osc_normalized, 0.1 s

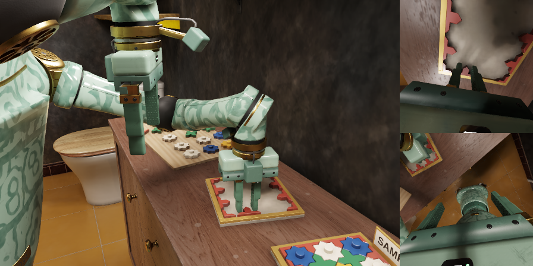R 412 3 1000, 0 0 -100, 0 -100 0, 110. L 581 131 783, 0 0 -100, 98 18 0, 22. Base. Camera 515 -450 1169, -4 93 -36, 100 4 -3

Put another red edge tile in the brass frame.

[0.000, 0.000, 0.000, 0.000, 0.000, 0.000, -1.00, -0.008, 0.008, 0.070, 0.000, -0.001, 0.013, 0.60, 0.000, 0.000, 0.000]
